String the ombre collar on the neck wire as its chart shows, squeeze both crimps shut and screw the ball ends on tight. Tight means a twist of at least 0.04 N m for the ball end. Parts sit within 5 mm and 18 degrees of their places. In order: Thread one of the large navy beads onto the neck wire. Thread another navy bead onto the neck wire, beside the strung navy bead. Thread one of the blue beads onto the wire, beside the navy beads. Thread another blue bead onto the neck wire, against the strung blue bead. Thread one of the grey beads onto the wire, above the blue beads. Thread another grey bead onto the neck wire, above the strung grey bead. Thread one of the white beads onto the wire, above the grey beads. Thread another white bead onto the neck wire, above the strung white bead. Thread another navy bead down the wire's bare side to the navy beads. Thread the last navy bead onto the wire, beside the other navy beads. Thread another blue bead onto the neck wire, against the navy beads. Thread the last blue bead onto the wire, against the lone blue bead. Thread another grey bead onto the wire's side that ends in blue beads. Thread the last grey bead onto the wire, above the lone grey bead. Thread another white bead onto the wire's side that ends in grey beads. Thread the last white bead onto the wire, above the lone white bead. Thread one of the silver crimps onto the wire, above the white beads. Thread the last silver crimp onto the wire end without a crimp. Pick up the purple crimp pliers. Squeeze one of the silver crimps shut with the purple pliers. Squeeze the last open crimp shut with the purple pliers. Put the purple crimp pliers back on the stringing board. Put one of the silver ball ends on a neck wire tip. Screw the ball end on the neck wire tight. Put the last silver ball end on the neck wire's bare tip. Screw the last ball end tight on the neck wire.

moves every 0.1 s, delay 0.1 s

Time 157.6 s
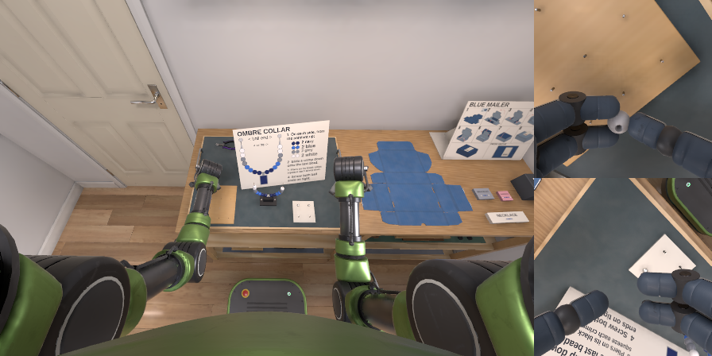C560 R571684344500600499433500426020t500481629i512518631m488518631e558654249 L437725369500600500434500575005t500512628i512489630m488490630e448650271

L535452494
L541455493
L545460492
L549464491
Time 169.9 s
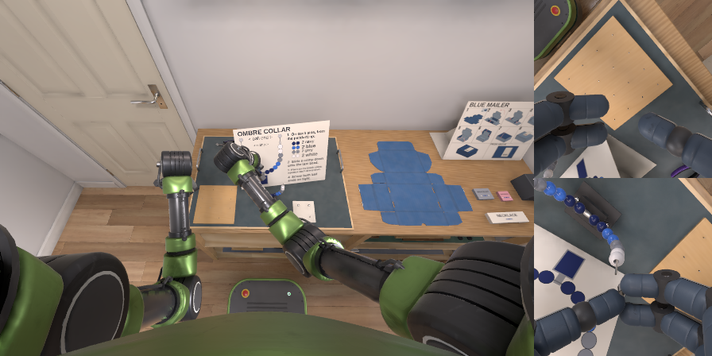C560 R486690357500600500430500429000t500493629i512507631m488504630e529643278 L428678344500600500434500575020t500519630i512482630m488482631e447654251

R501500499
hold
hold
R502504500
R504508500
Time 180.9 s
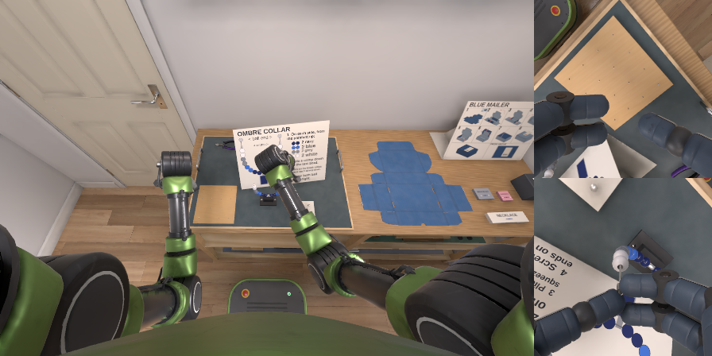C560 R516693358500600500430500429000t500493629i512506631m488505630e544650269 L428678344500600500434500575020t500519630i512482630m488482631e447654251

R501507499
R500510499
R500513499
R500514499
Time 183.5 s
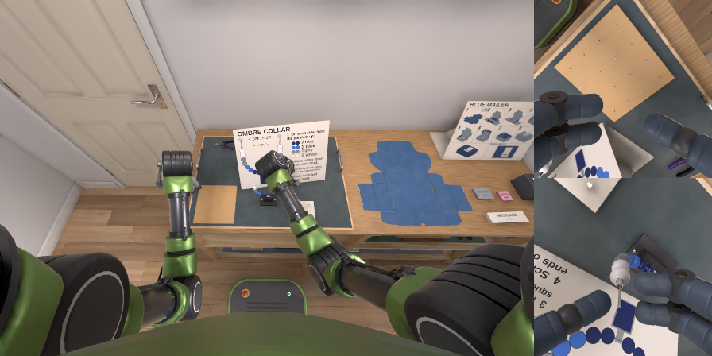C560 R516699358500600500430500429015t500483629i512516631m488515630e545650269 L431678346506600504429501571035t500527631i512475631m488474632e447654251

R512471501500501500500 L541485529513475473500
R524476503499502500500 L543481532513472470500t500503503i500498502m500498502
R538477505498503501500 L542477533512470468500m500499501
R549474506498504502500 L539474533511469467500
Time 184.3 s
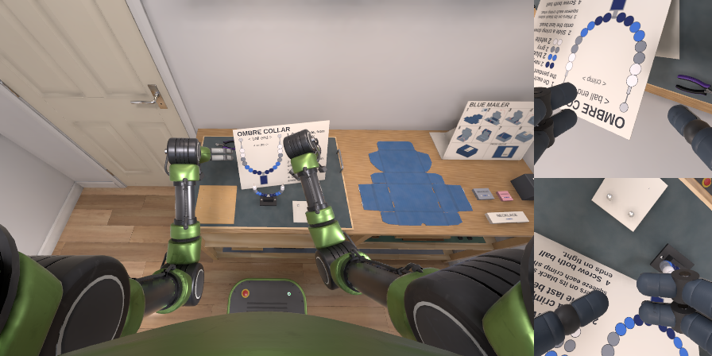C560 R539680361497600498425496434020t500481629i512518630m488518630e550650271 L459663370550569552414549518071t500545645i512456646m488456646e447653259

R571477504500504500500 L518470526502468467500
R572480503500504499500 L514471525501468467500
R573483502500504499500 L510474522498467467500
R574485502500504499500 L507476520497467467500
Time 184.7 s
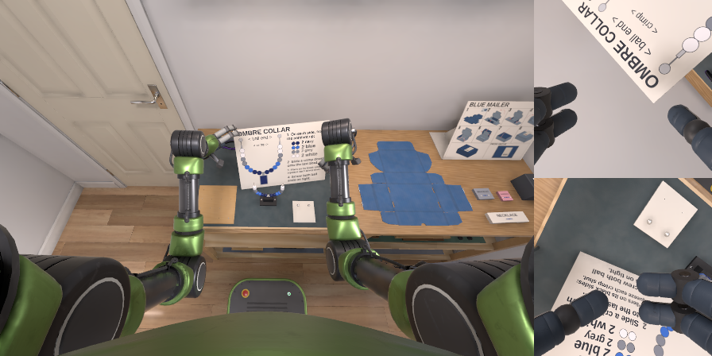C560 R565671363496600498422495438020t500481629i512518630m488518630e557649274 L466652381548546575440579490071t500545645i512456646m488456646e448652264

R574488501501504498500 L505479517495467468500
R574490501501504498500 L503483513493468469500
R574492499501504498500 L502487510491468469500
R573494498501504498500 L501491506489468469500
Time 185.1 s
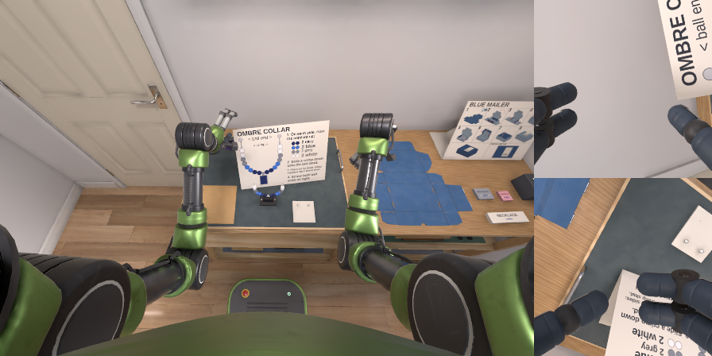C560 R592667364497600498419496442020t500481629i512518630m488518630e564647279 L468644388529534589485594469071t500545645i512456646m488456646e449651269

R567496497501504497500 L501494503487467470500
R558498496501504497500 L502498499485468470500
R546498496501503498500 L504501495484468471500
R534499496501502499500 L505504491482468472500
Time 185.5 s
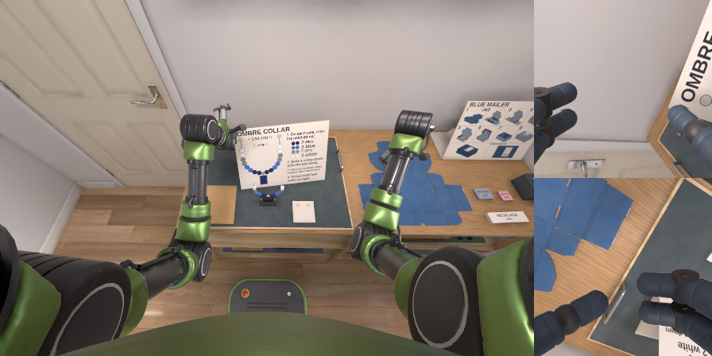C560 R617665364499600499416499446020t500481629i512518630m488518630e573645282 L468642390506542591535584459071t500545645i512456646m488456646e450649274

R520499497 L508505486480469473500
R508499497501501499500 L510506482478469474500
L513507477477469475500
L517506474475469476500
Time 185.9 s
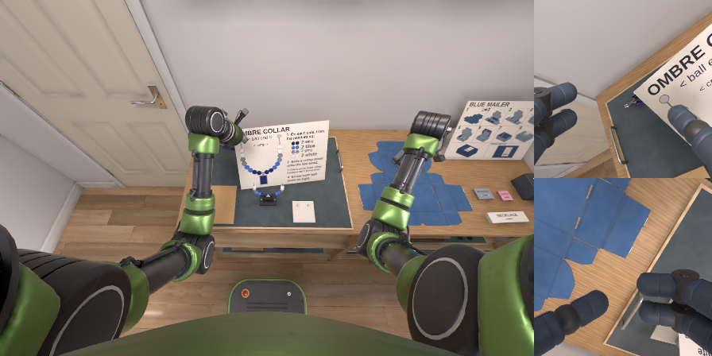C560 R626665363499600500415499447020t500481629i512518630m488518630e576644283 L470644386490563577575555465071t500545645i512456646m488456646e452648278

L520506469473470477500
L522503467472471479500
L523501466473474482500
L522498469476478485500
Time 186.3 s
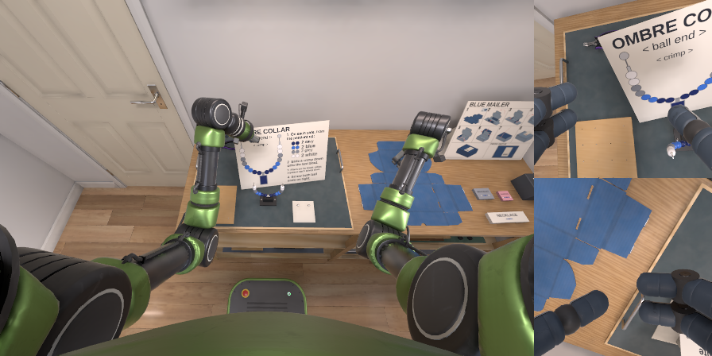C560 R626665363500600500415500448020t500481629i512518630m488518630e576644283 L478647375487587548597522486071t500545645i512456646m488456646e454646282

L518497473480482488500
L513497478484486491500
L508498487490492495500
L503498494
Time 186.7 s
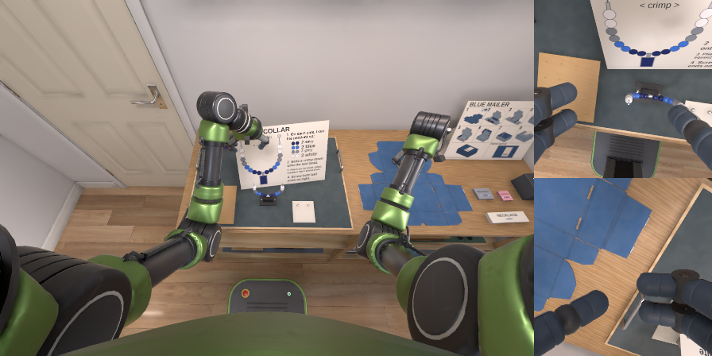C560 R626665363500600500415500448020t500481629i512518630m488518630e576644283 L485647365494598521600505507071t500545645i512456646m488456646e456644285

hold
hold
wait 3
R498498499 L497500498
hold
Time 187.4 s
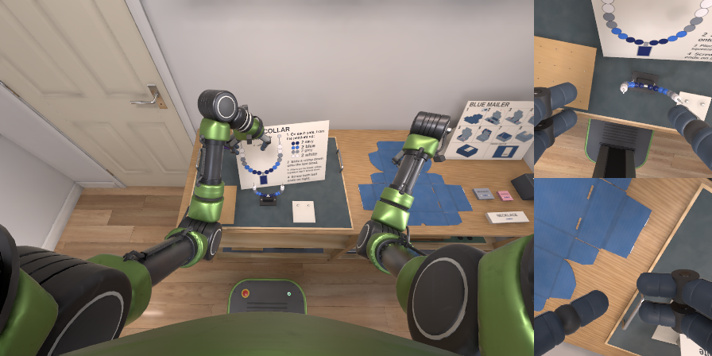C560 R626665363500600500415500448020t500481629i512518630m488518630e576644283 L486646363495599516599503510071t500545645i512456646m488456646e456644286

hold
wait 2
Lt500502500i500498500m500499500
Lt500509502i500491502m500491502
Lt500517502i500484502m500483502
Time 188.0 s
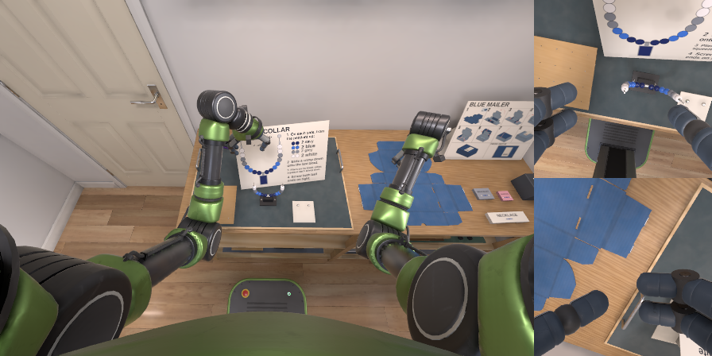C560 R626665363500600500415500448020t500481629i512518630m488518630e576644283 L486647363495599516599503510072t500545645i512456646m488456646e456644285

Lt500522501i500476501m500475500
Lt500520499i500483500m500482499
Lt500514498i500486498m500487498
hold
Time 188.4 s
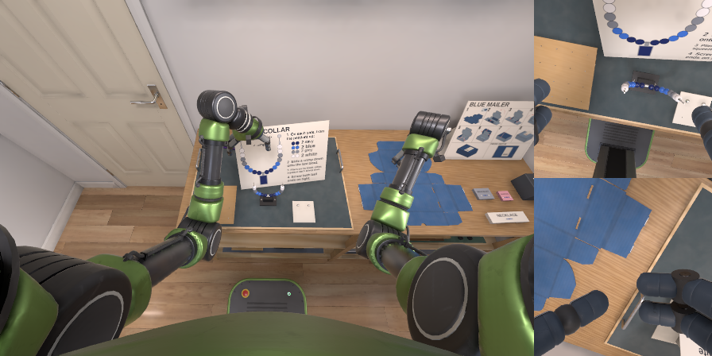C560 R626665363500600500415500448020t500481629i512518630m488518630e576644283 L486647363495599516599503510119t500568647i512433648m488432648e456644286

hold
hold
B501501503
B504504511
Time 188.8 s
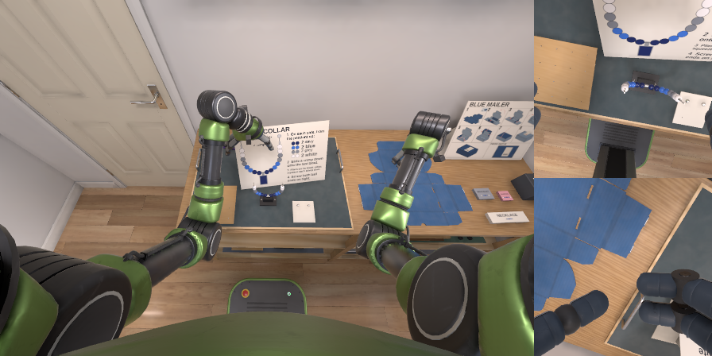C560 R626665363500600500415500448020t500481629i512518630m488518630e576644283 L486647363495599516599503510126t500575645i512426647m488426647e456644286

B508508522
B512513534
B516518544
B519522554
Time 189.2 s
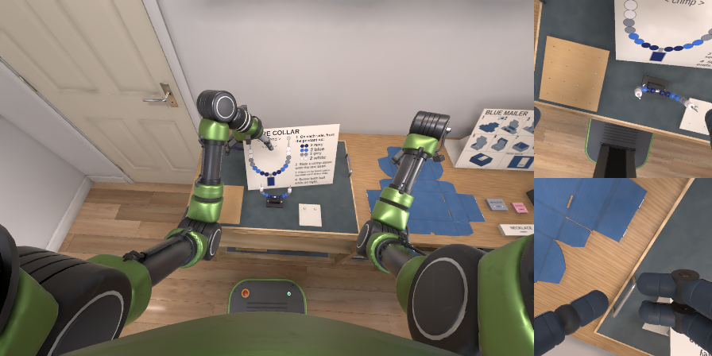C560 R625665364500600500415500448020t500481629i512518630m488518630e574644284 L485646364495598517599503510126t500575645i512426647m488426647e454644287

B521525562
B523527568
B525528573
B526530576
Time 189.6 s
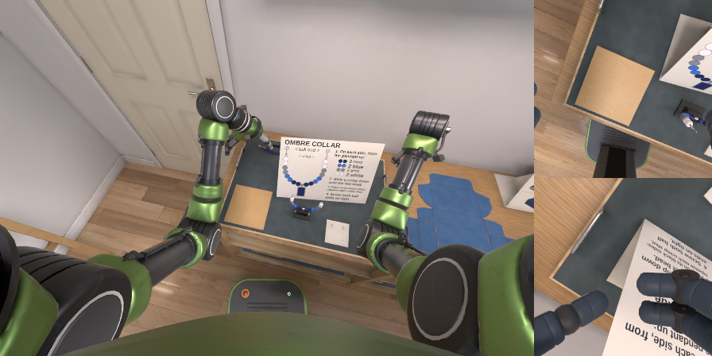C560 R626665363500600500415500448020t500481629i512518630m488518630e576644282 L485647363495599516599503510126t500575645i512426647m488426647e456644285

B526531577
B525530575
B524528572
B523527568
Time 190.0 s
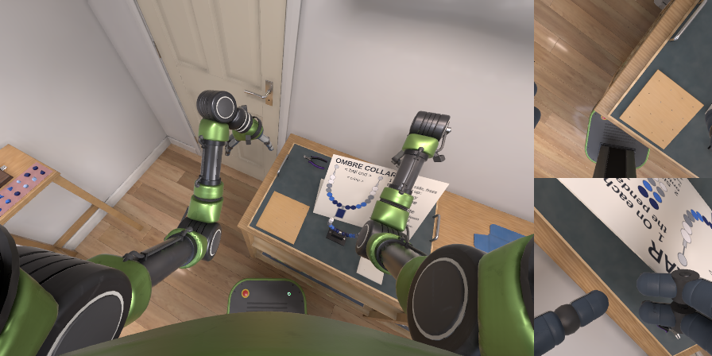C560 R626665363500600500415500448020t500481629i512518630m488518630e576644282 L486647363495599516599503510126t500575645i512426647m488426647e456644285

B521524562
B518521553
B515517544
B511513533
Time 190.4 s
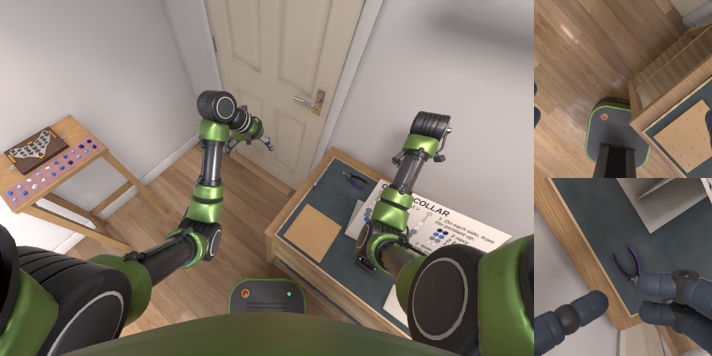C560 R626665363500600500415500448020t500481629i512518630m488518630e577644282 L486647363496599516600503510126t500575645i512426647m488426647e457644284

B507508522
B504503510
hold
hold
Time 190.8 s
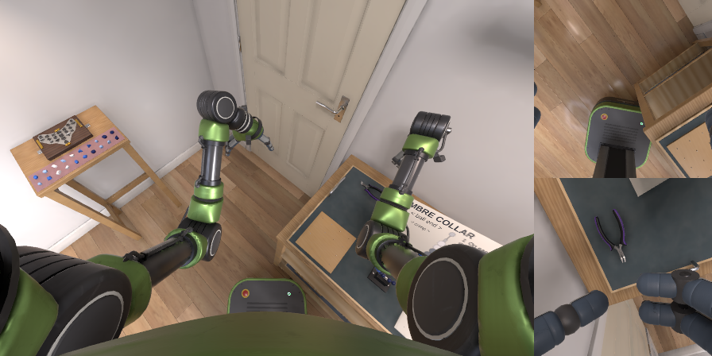C560 R627665363501600500415500448020t500481629i512518630m488518630e578644282 L486647363496599516600503510126t500575645i512426647m488426647e457644285

hold
hold
hold
L497500500
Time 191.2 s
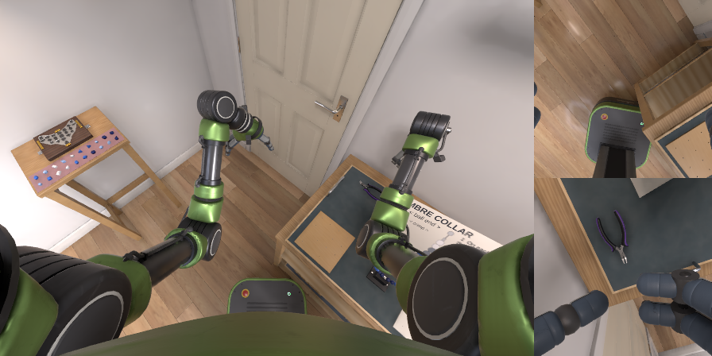C560 R626665363500600500415500448020t500481629i512518630m488518630e576644283 L486646363495599517599503510126t500575645i512426647m488426647e455644286

hold
hold
hold
R499510499
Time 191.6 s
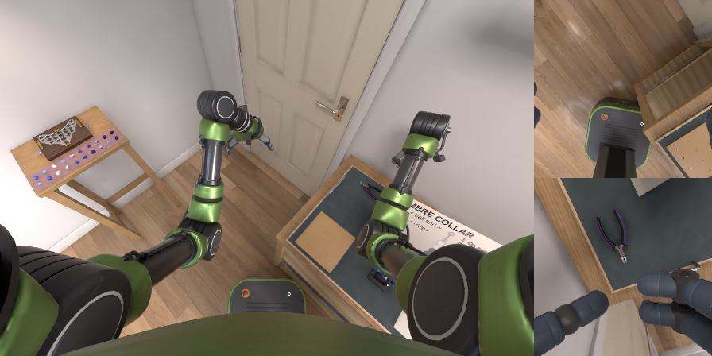C560 R626665363500600500415500448020t500481629i512518630m488518630e576644283 L486647363495599516599503510126t500575645i512426647m488426647e456644285

R499521499
R498536499
R499545499
R499553499
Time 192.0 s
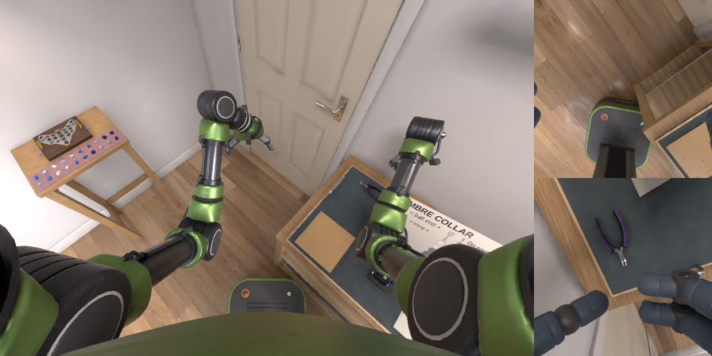C560 R626672364500600500415500448020t500481629i512518630m488518630e575645281 L486647363495599516599503510126t500575645i512426647m488426647e456644286

R499557499
R499559499
R498560499
R498560499
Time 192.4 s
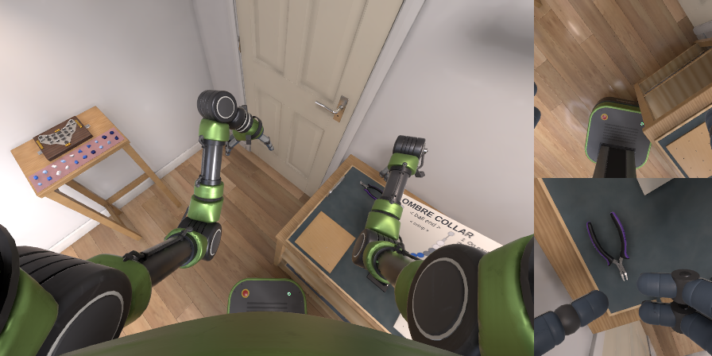C560 R626692364500600500415500448020t500481629i512518630m488518630e573647277 L486647363495599517599503510126t500575645i512426647m488426647e456644286

R498559500
R498555499
R499549499
R499539499
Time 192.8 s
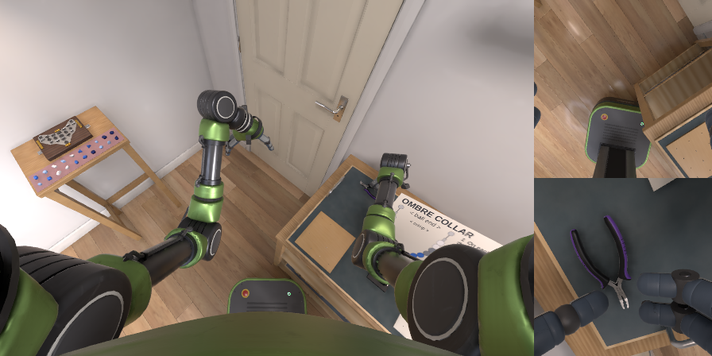C560 R626714364500600500415500448020t500481629i512518630m488518630e574647277 L486647363495599517599503510126t500575645i512426647m488426647e456644286

R499529499
R499516499
hold
hold
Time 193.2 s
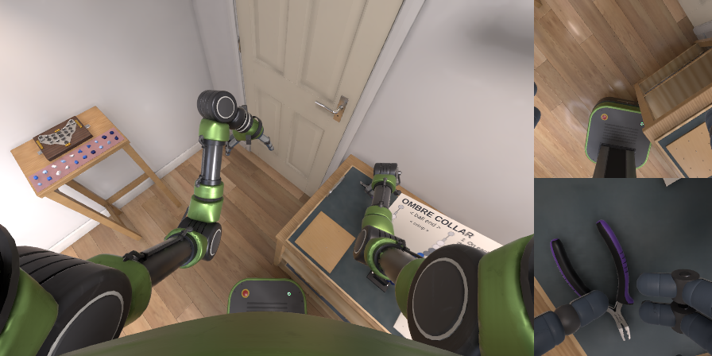C560 R626727364500600500415500448020t500481629i512518630m488518630e575645280 L486647363495599517599503510126t500575645i512426647m488426647e456644285

hold
R498507500
R498515502500501500500
R497523503
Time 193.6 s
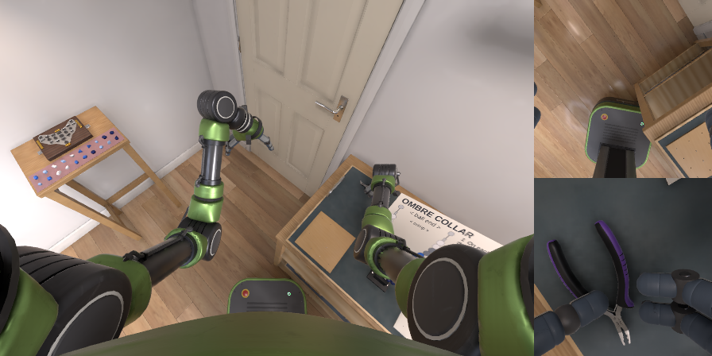C560 R626729364500600500415500448020t500481629i512518630m488518630e575645280 L486647363495599517599503510126t500575645i512426647m488426647e456644286

R498525502500501500500
R498520500
R499512499
hold
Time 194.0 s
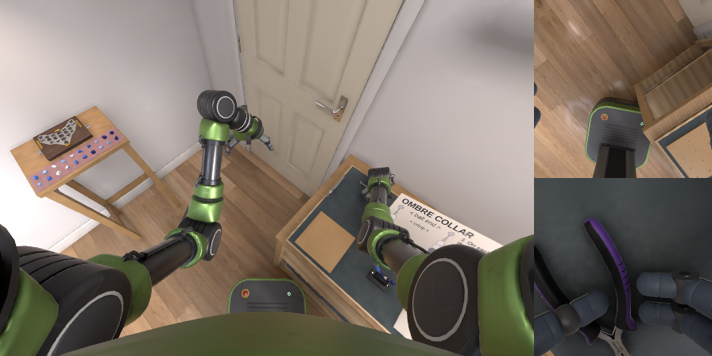C560 R625737365500600500414500449020t500481629i512518630m488518630e577642285 L486647363495599516599503510126t500575645i512426647m488426647e456644285

hold
hold
R499500499t500504500i500496500m500496500
hold
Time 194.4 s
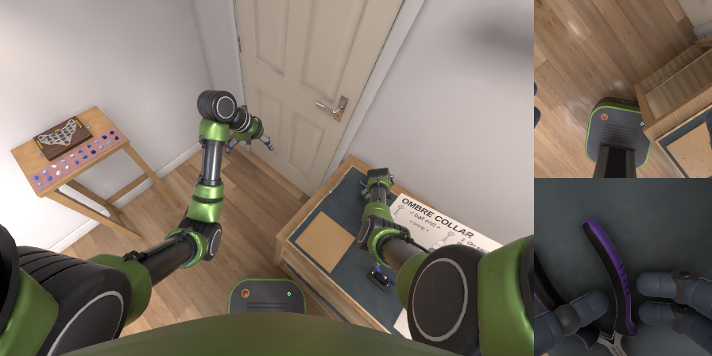C560 R625738365500600500414500449020t500481629i512518630m488518630e577642286 L486647363495599517599503510126t500575645i512426647m488426647e456644286

Rt500504500i500495500m500496500
Rt500504500i500495500m500495500
Rt500504500i500495500
Rt500504500i500495500m500495500
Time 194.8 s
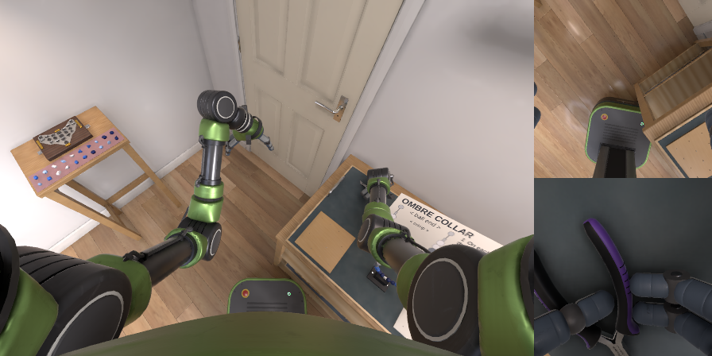C560 R625738365500600500414500449009t500486629i512512630m488513630e577642286 L486647363495599516599503510126t500575645i512426647m488426647e456644286

Rt500502500i500500501m500498500
Rt500502499i500499499m500499499
R499501498t500504497i500497498m500498498
Rt500506496i500495497m500496497
hold
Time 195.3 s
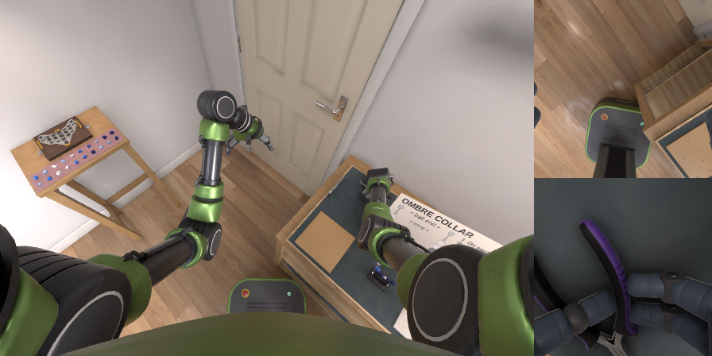C560 R625738365500600500414500449006t500487628i512510630m488511630e577642286 L486647363495599516599503510126t500575645i512426647m488426647e456644286

hold
R498496498
R498492498t500505498
R499485499
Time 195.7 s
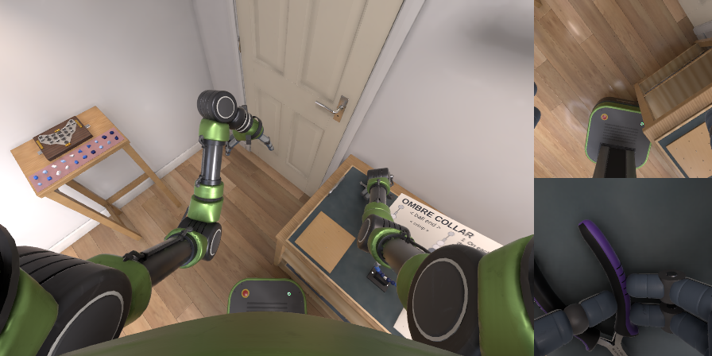C560 R625738365500600500414500449005t500488628i512510630m488511630e577642286 L486647363495599516599503510126t500575645i512426647m488426647e456644286

R500480499
R500474499
R499472499
R499479499
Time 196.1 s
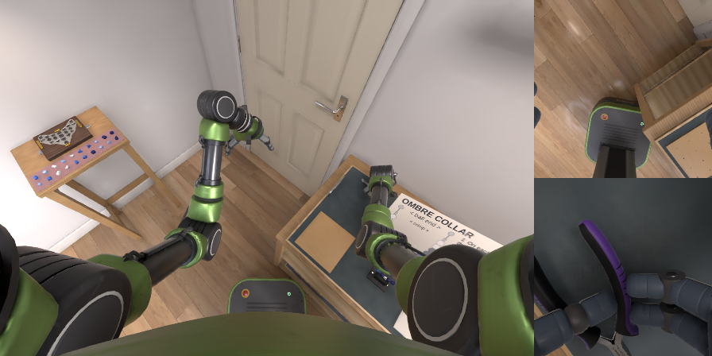C560 R625730365500600500414500449005t500488628i512510630m488511630e576644283 L486647363495599516599503510126t500575645i512426647m488426647e456644286

hold
hold
hold
hold
